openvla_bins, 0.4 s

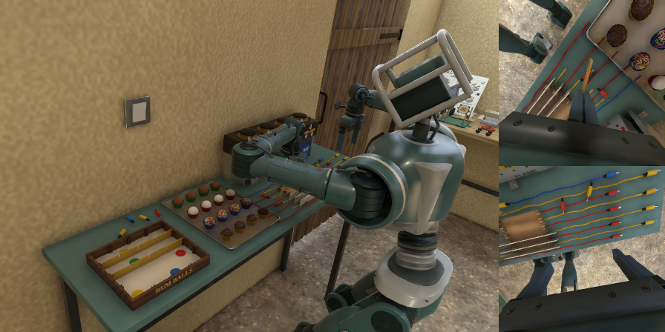R 388 -86 1487, -9 89 45, 67 -28 69, 110. L 126 60 1333, -10 88 46, -96 -21 18, 2. Base. Camera 731, 10 -89 -45

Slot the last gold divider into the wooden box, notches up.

128 128 128 128 128 128 255 96 147 85 138 57 93 0 128 128 128
